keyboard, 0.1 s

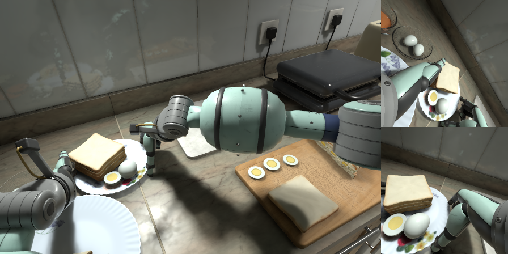R -141 432 448, -30 95 -10, -33 -1 94, 73, tips 14 -13 122, 13 108 122, 6 44 74, -10 40 66. L -219 363 372, 53 30 79, 79 -52 -32, 29, tips 56 -104 74, 26 -141 100, 5 -154 102, -19 -151 90. Camera 444, -3 60 80, 100 4 0

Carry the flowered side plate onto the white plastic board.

R> x15 thumb 1 1 -1 L> ring 1 2 1
